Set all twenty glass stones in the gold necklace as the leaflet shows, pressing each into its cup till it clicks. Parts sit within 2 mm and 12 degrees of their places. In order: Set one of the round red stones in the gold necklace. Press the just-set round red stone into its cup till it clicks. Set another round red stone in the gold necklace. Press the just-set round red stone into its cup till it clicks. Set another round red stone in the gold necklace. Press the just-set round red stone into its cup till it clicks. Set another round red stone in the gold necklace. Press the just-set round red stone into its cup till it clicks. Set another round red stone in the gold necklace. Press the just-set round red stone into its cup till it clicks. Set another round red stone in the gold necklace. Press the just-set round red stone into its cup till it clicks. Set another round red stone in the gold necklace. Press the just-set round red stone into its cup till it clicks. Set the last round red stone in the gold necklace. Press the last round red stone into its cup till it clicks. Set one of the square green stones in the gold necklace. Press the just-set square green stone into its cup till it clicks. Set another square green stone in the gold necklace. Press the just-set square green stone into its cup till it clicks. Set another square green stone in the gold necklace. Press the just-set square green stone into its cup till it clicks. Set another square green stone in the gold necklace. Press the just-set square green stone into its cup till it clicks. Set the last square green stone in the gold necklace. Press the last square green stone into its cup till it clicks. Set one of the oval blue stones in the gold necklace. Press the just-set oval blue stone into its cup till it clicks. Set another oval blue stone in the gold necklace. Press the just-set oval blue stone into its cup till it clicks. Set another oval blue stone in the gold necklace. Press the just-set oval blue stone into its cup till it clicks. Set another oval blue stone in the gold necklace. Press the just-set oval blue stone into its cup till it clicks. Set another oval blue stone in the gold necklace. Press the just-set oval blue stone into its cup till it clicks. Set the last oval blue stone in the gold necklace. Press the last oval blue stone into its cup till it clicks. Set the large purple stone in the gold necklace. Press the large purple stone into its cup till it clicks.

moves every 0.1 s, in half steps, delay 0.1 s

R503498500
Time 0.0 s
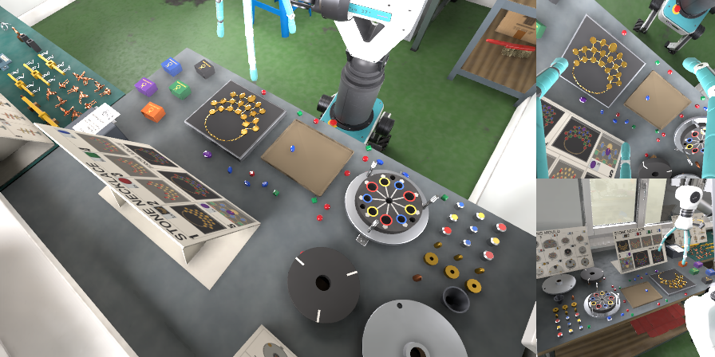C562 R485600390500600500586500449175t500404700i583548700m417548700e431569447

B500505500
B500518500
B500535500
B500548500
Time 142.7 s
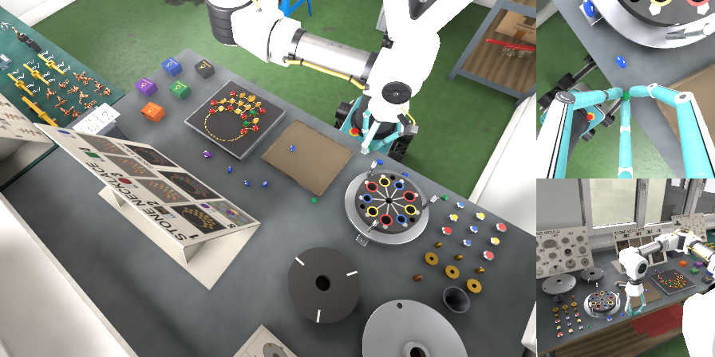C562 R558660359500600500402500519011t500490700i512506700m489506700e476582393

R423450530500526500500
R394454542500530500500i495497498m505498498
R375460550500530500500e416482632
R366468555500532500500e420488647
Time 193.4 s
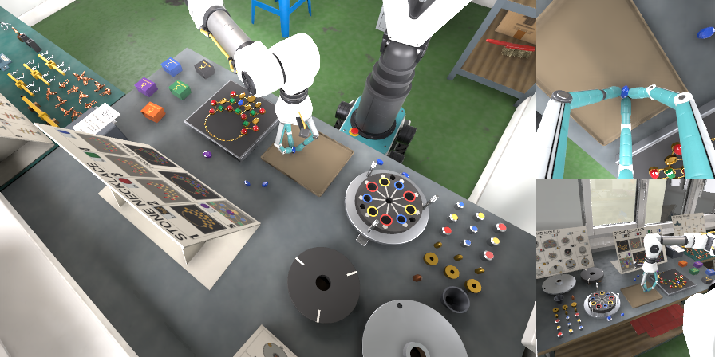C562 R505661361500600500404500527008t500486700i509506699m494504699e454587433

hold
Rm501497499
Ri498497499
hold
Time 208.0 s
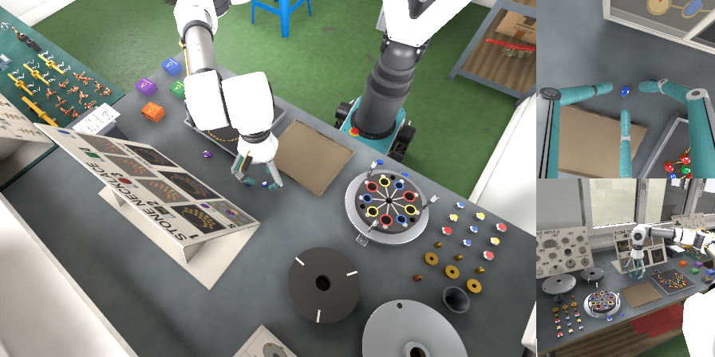C562 R485657333500600500437500577044t500472700i525514700m475514700e459584418

hold
R503500500t500504500i497498500m503499500
R503510500t500506500i495497500m504498500
R503522500t500506500i495497500m504498500
R503528500t500506500i495497500m504497500
R503526500t500506500i495497500m504497500
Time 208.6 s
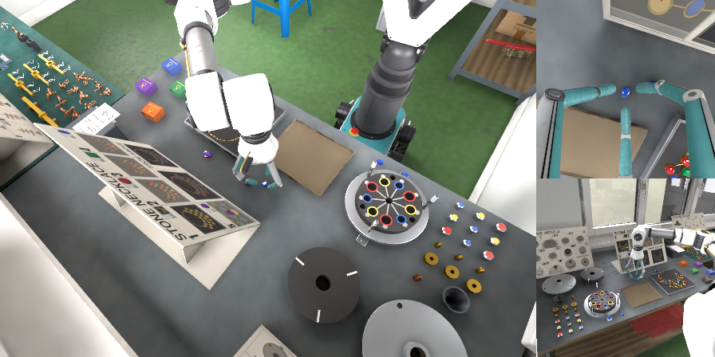C562 R486658333500600500437500577034t500478700i520512700m479513699e459585418

R503516500t500506500i495497500m504497500
Rt500506500i495497500m504498500
Rt500506500i495497500m504498500
Rt500506500i495497500m504498500
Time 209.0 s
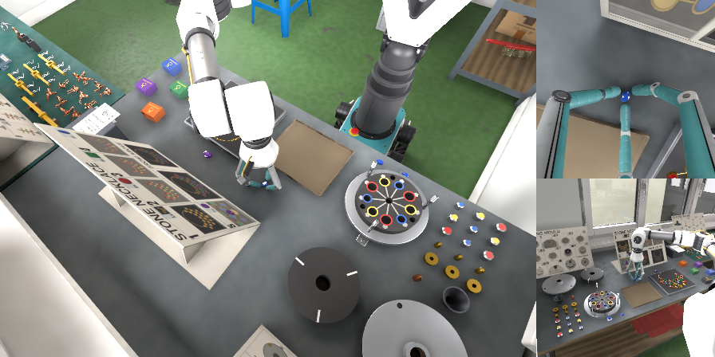C562 R486662333500600500437500577020t500486700i514508700m484509699e459586418

Rt500506500i495497500m504498500
Rt500502500i495497500m504498500
Rt500504498i494497497m504497498
Rt500506497i491495496m507495497
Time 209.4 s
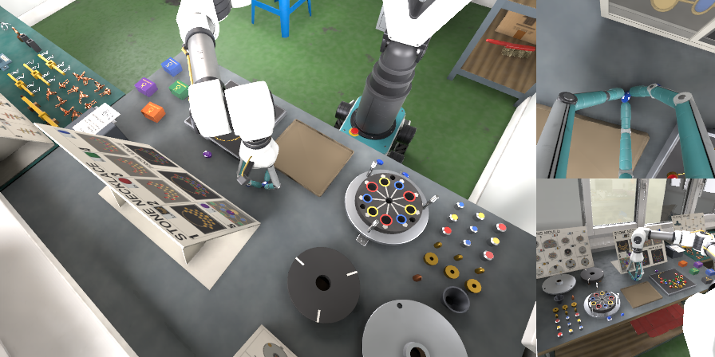C562 R485662333500600500437500577013t500491700i511507701m486508700e459586418

hold
Rt500505499i494496498m506497498
hold
Rt500504499i495496498m505497498
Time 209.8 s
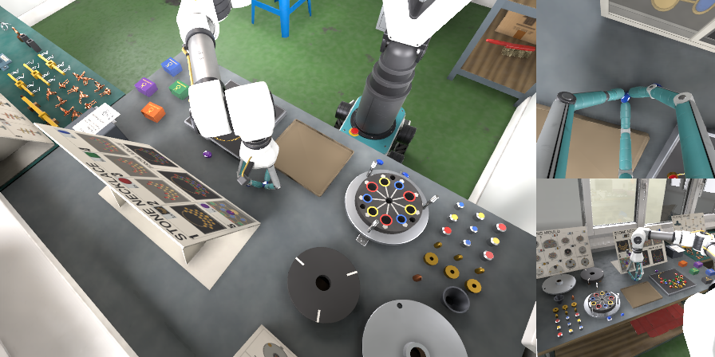C562 R486662333500600500437500577011t500491699i510506700m487508699e459586418

R501496502
R501490502t500504498
R502480503
R503468508500498500500
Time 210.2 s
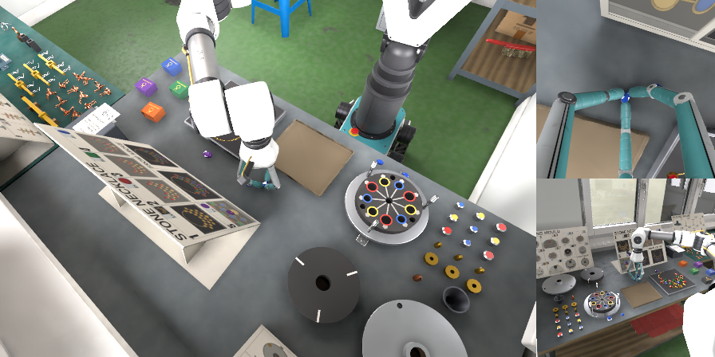C562 R486662333500600500437500577012t500491700i510506700m487508699e459586418

R502456516
R499448543500494500500
R497442570500494500500t500504499i495497498m504497498
R495446601500492500500e468478588
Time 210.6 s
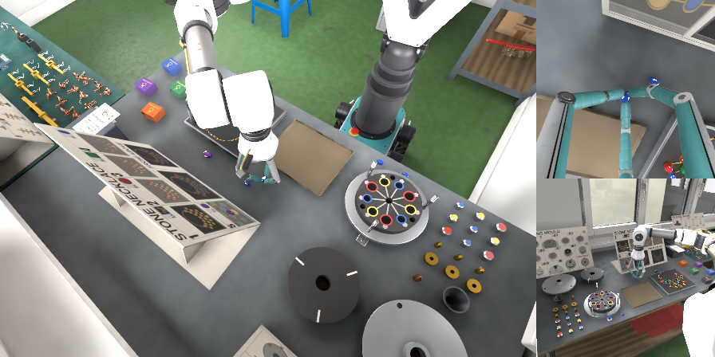C562 R485656335500600500436500577012t500491699i510506700m487508699e458584420

R493456622502492499500m504497499e465482611
R493466632502492499500i496497498
R493476638502492499500
R494482639502492499500
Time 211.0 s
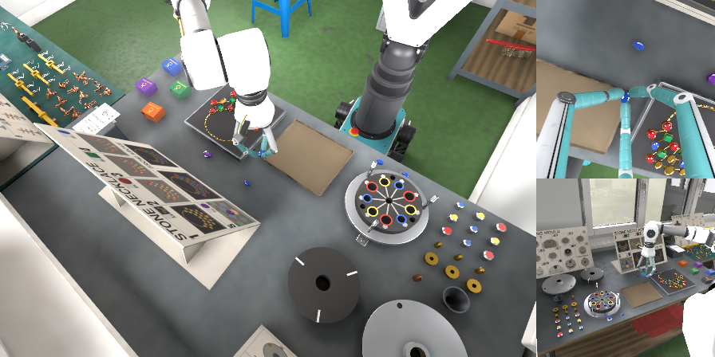C562 R484649352500600499432500574012t500491699i510506700m486508699e453581436

R492488640502492499500
R492494640503492500500
R493500638503492500500
R493506632503492500500
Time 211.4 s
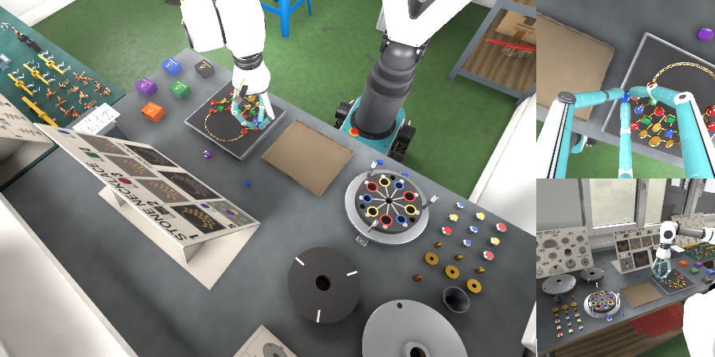C562 R482647374500600499429501571012t500491699i510506699m487507699e450581457

R496514622502492499500
R496520598502492499500
R498524571
R500518540500496500500
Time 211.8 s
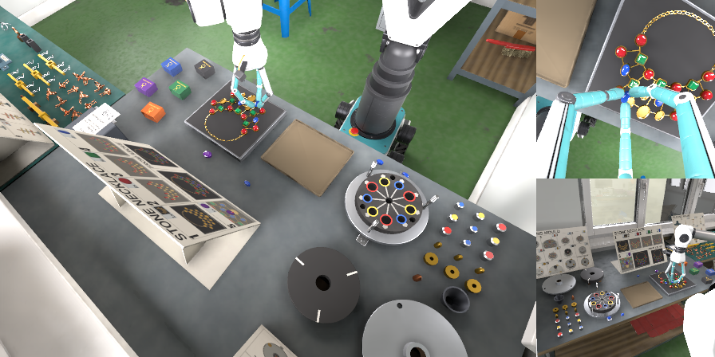C562 R481649394500600500426500568012t500491699i510506699m487507699e452583477

hold
hold
R502500503
hold
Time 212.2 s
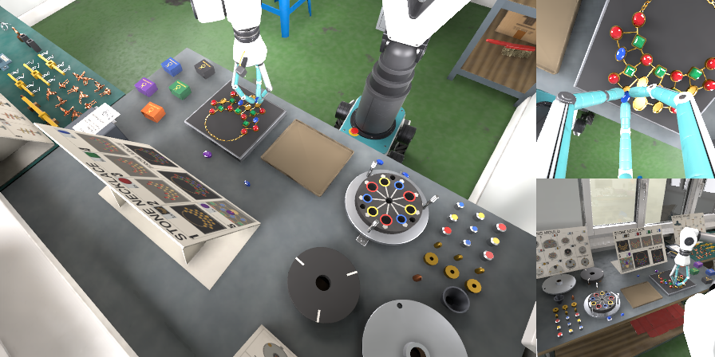C562 R480652398500600499425501566012t500491699i510506699m487507699e453584483

hold
R503502500501486502500
R503506500501476502500
R503512500501476502500
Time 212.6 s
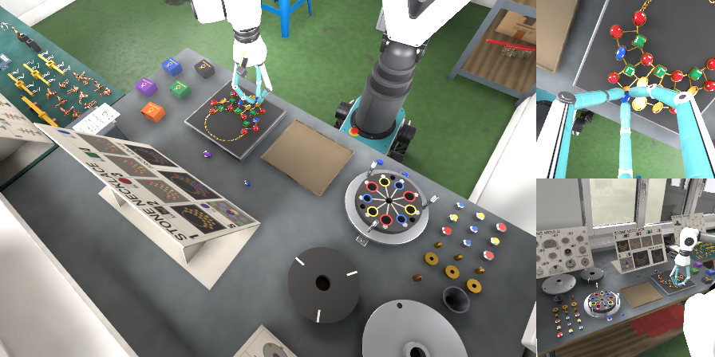C562 R480652399500600500423500564012t500491699i510506699m487507699e453584483

R503516500
R503518500
R503516500
R503512500
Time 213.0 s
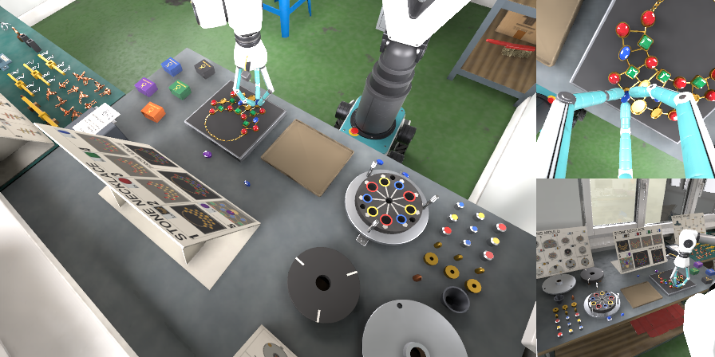C562 R480655399500600500418500557012t500491699i510506699m487507699e453584483

Ri497496499m505497498
hold
hold
Rt500503499i497498499m503498499
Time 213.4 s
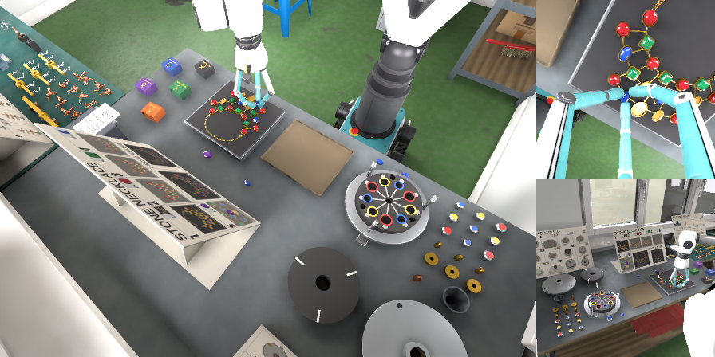C562 R480656399500600500418500557012t500490700i511506700m487507699e453585483

R503498500t500501500i499499500m501500500
Rt500499500i500501500m499500500
Rt500499500i501501500m499501500
Rt500498500i502501500m498501500
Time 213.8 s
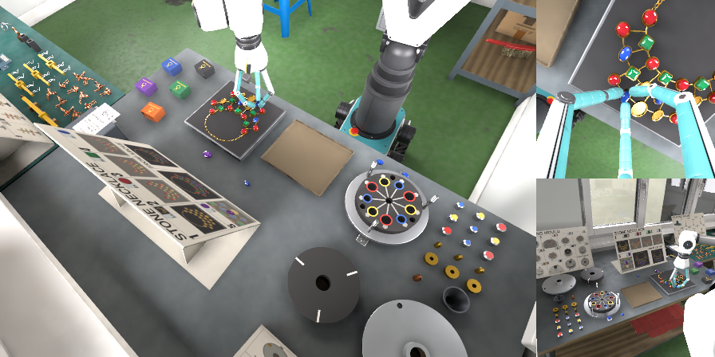C562 R480656399500600500418500557014t500489700i512506700m486508699e453585483

Rt500498500i502501500m498501500
hold
Rt500497500m501500500
R503494500m502499500
R504484502m503499500
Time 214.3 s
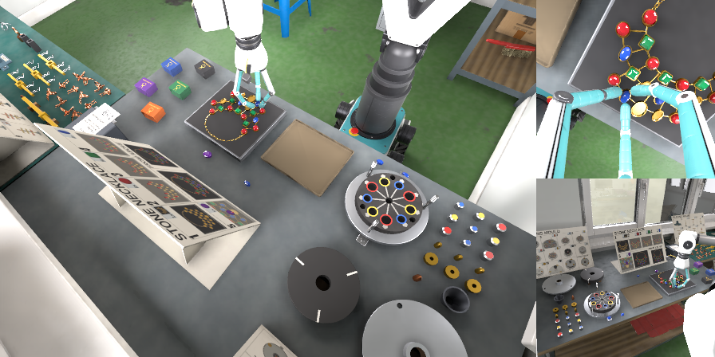C562 R480656399500600500418500557019t500486700i514507700m484509699e453585483

R504472502
R504474505
hold
hold
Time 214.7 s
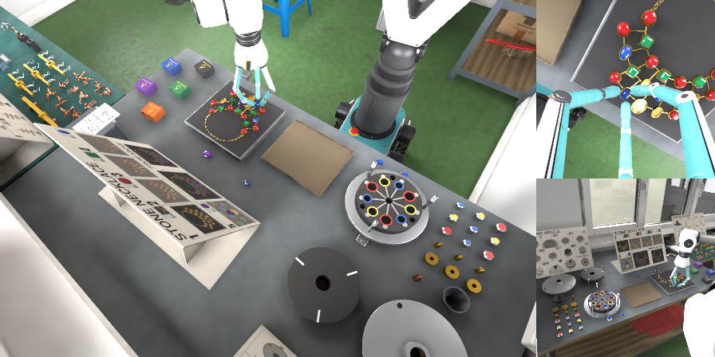C562 R480654399500600500418500557018t500485700i514507700m487508699e453584483

hold
hold
Rt500506499i495497499m504498500
R503498498
R503500498t500505500i495498500m504497500
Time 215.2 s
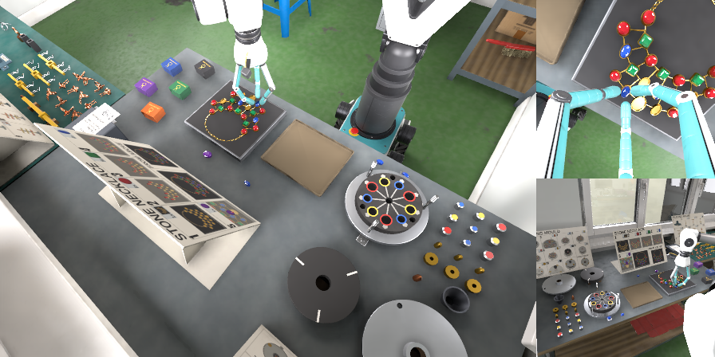C562 R480653399500600500418500557015t500486700i513507700m488507699e453584483

Rt500504500i496498500m504497500
R503506500t500504500i496498500m504497500
R503512500t500505500i496497500m504498500
Rt500504500i496498500m504498500e502496506
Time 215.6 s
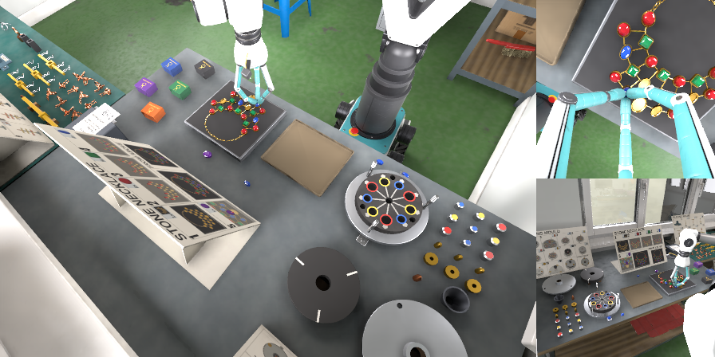C562 R480653399500600500418500557002t500493699i506504699m494504699e453584483

Rt500503499i495497498m505497498
R503506500t500506497i491495496m510494496
hold
hold
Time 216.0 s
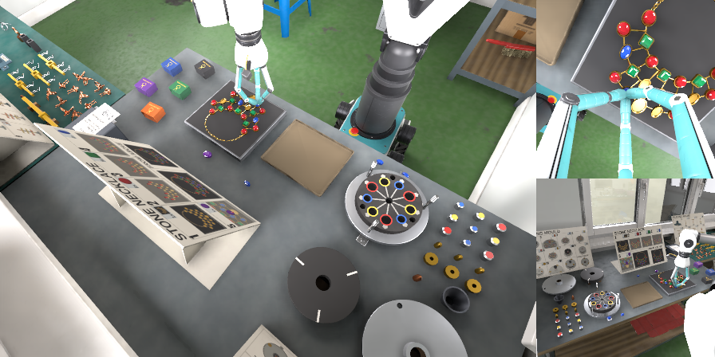C562 R480654399500600500418500557000t500495699i506503700m494503699e453584483

hold
R502496496499508498500t500502499i494496497m507496497
R501486492499520498500t500492500i504502499m497502499
R501474477499532498500t500481501i515509500m486509500
R499466461500540500500t500478501i519511501m482511501
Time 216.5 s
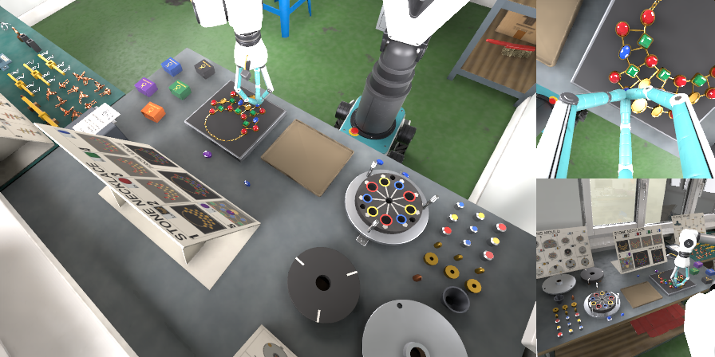C562 R480654399500600500420500560001t500493699i506503698m494503699e453584483

R497464445500546500500
R496468434500548500500
R495474426500550500500t500499500m498501500
R496478424500550500500e491488424
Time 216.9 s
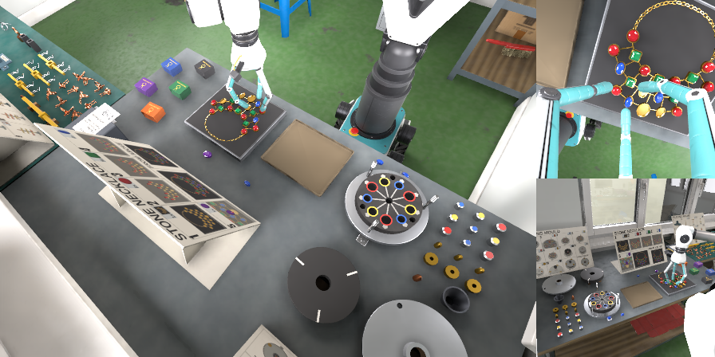C562 R480649392501600500436500577043t500471700i524514699m476514700e451583475

R494484422501550502500
R494486422501550502500
R494490422500550503500
R494492422498552501500
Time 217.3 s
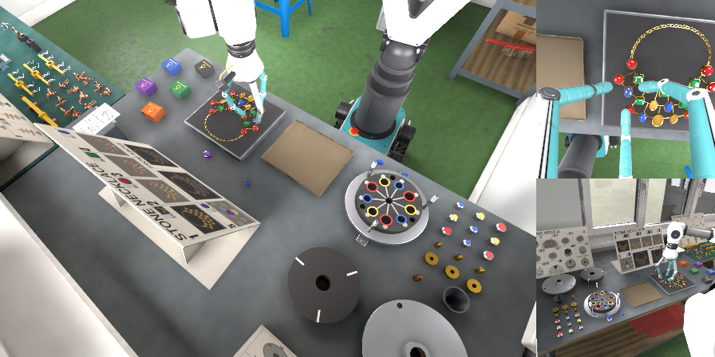C562 R478647379501600501459500591044t500471700i525514699m476514700e450581463

R494496422498552501500
R494498422498552501500
R493500420498550501500
R493500420498550501500
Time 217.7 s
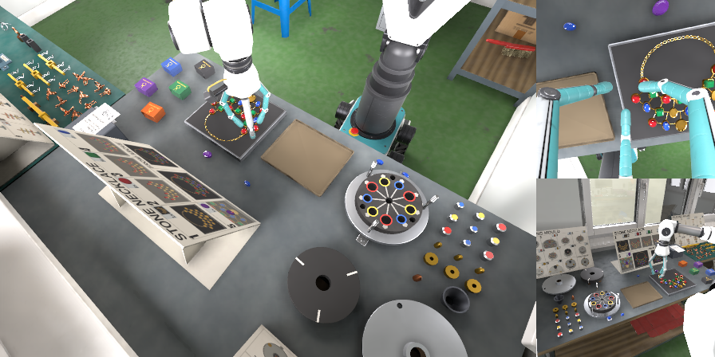C562 R477646367500600500486500599044t500471700i525514699m476514700e450580451

R494504422498550501500
R494506422500550500500
R494510422500550500500e514498432
R493512423500550500500
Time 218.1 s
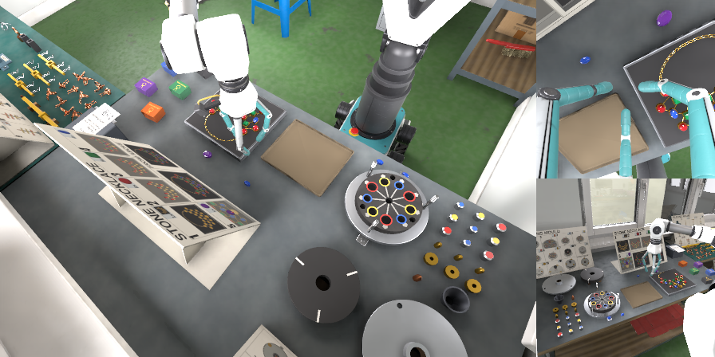C562 R476647355500600500513500599044t500471700i525514699m476514700e452581440

R494518425498550501500
R494522428498550501500
R496530434500550503500
R497534442500548503500
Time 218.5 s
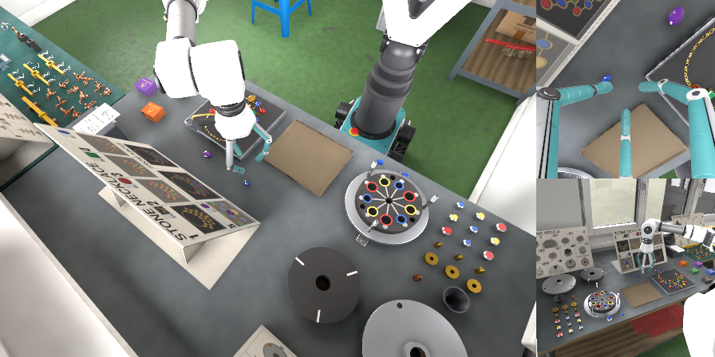C562 R475650342501600501539499592044t500471700i525514699m476514700e455580429

R499534458498544501500
R499530476498536501500
R500520490498524501500
hold
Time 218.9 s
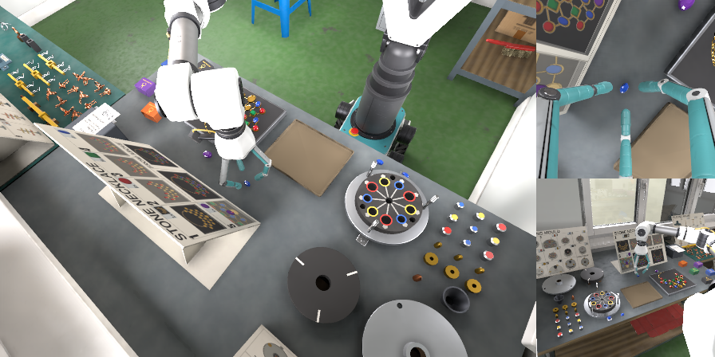C562 R474655335501600501561499580044t500471700i525514699m476514700e457583422

hold
R503500500500502500500
hold
hold
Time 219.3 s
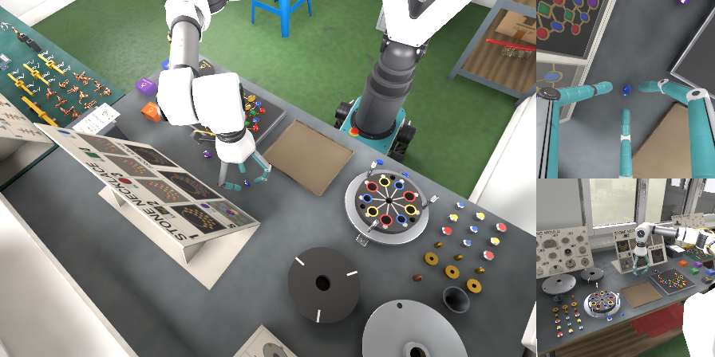C562 R474657334500600500565500576044t500471700i525514699m476514700e457583422

R502510503t500503500i498499500m503498500
R501522504t500505500i496498500m505497500
R501528504t500505500
R500526503t500505500i496498500m505497500
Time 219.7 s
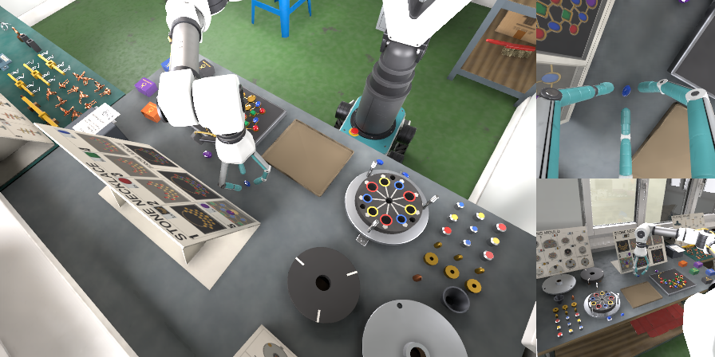C562 R474658334500600500565500576039t500474700i523513699m478513700e457584422

R501516502t500505500i496497500m505497500
Rt500505500i496497500m505497500
Rt500505500i496498500m505497500
R503498500t500505500i496498500m505497500
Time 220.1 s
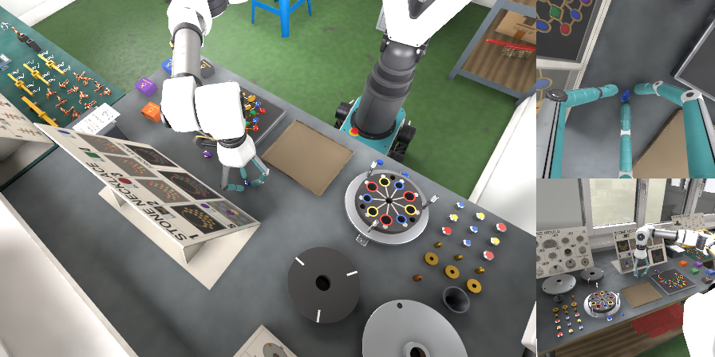C562 R473662335500600500565500576025t500481700i518510699m485509700e457586422

Rt500505500i496498500m505497500
Rt500505500i496498500m505497500
Rt500505500i496498500m505497500
Rt500505500i496498500m506497499
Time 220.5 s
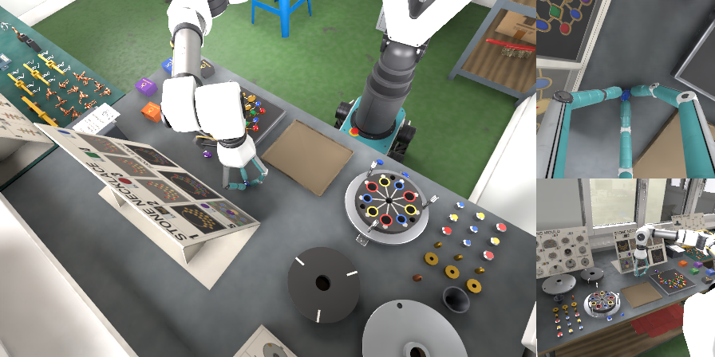C562 R473662335500600500565500576014t500488700i513507699m489507700e457586422

Rt500503499i497498499m504497498
Rt500506497i493495497m509494496
R501498502
Rm508495497
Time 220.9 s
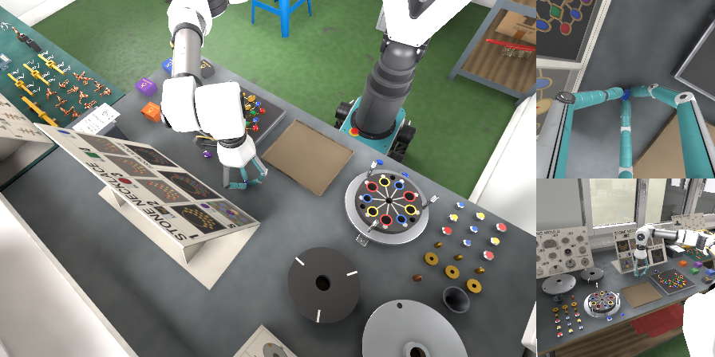C562 R473662334501600500565500576011t500489700i511507700m490506700e457586422

Rt500505498
R503490500t500504499i495496498m507496498
R503482500i495497498m506496498
R504474502498490501500
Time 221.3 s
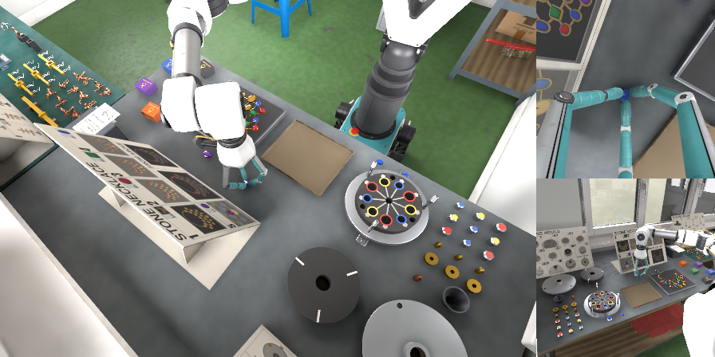C562 R473662335500600500565500576011t500489699i511507699m490506700e457586422

R502468506498480501500i495498498m505497498
R503462518500468500500t500504499i496497498
R503456530500462500500
R502456546500456500500
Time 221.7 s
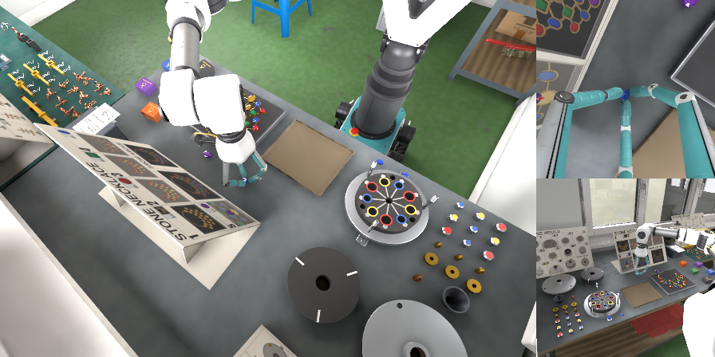C562 R473658335500600500559500581011t500489699i512507699m490506700e457584423

R503460558500452500500
R502466566500450500500
R502470570502450499500i496498499m504496498
R502476573502450499500
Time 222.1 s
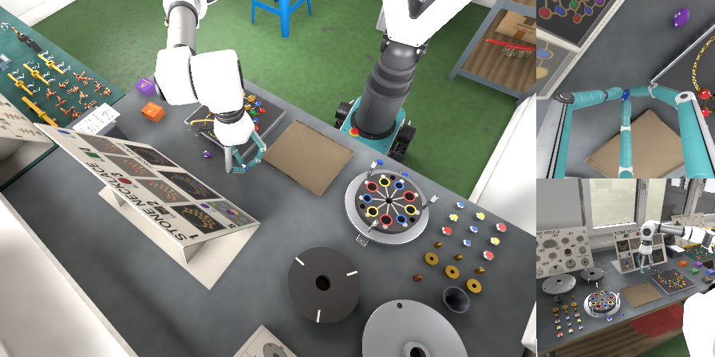C562 R473652343500600499537500593011t500489700i512507699m490506700e454582431

R503480575502450499500
R503484575501450502500
R503486575501450502500e488494568
R503486575500450500500
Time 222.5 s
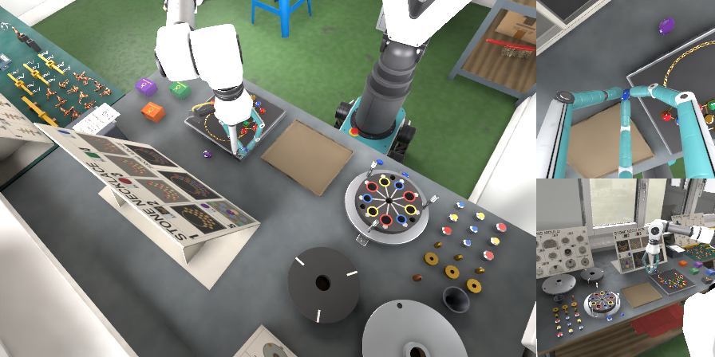C562 R473649355500600500511500599011t500489700i512507699m490506700e452581441

R503490575502448499500
R503492578502448499500
R503494578502450499500
R503496578500450500500
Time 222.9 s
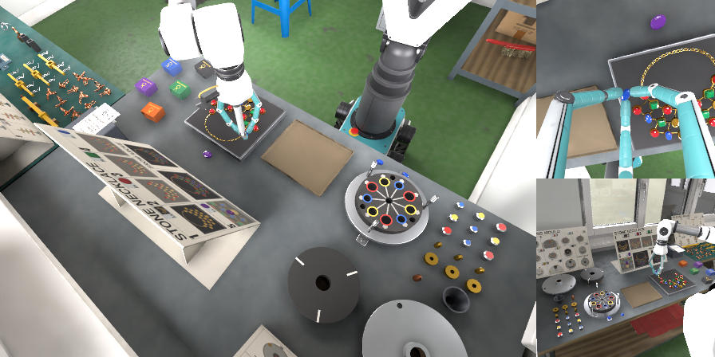C562 R473647366500600500483500598011t500489700i512507699m490506700e450581452

R503496575500450500500
R503500575500450500500
R503500575500450500500
R502504576502450499500
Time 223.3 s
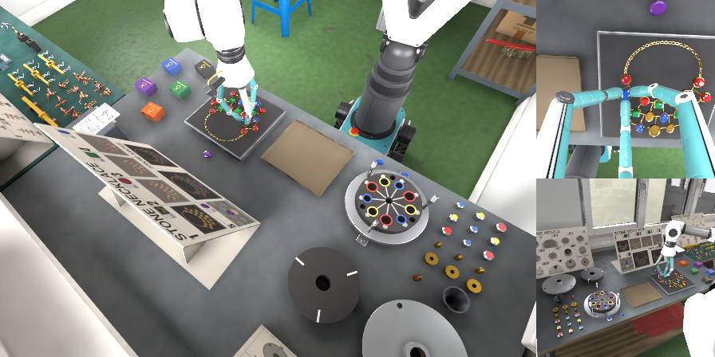C562 R473647378500600499457500590011t500489700i512507699m490506700e450581464

R502506576502450499500
R504512572502450499500
R503514565500452500500
R503518550501458502500
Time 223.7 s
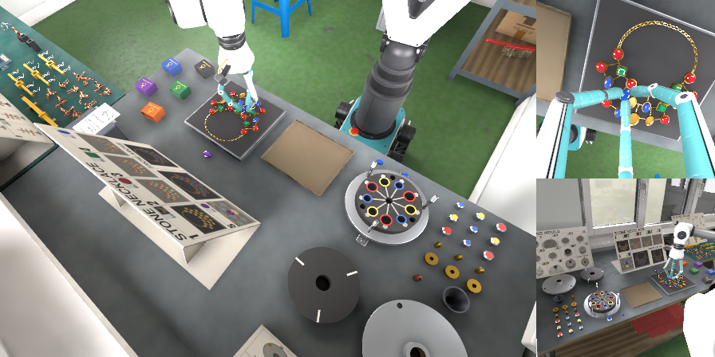C562 R473648390500600500434500575011t500489700i512507699m490506700e451583476

R503518535501464502500i496496499m504497499
R502514519502476499500
R504506509
hold
